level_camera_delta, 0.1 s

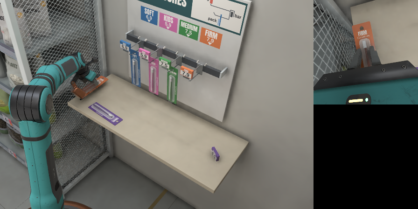R -307 1054 1404, 28 86 43, 83 1 -56, 25. Camera 1111, 2 65 76, 100 -4 0

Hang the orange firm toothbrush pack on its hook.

R524464450512496496498
